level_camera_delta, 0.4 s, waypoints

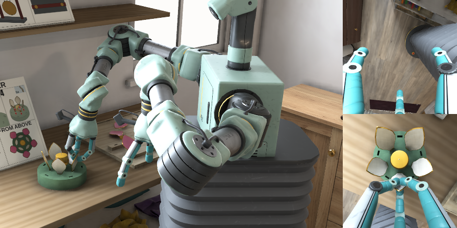R -264 766 1597, -23 97 7, 73 12 68, 1, tips 0 -7 146, 6 3 146, -10 6 146. L -13 574 1127, 0 100 0, -10 0 99, 142, tips 0 82 147, 71 -41 147, -71 -41 147. Base. Camera 862, 2 35 94, 100 -6 0

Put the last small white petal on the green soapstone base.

R500500500500500500525t500486501i513508501m491505501 L500500500500500500500 B500500500
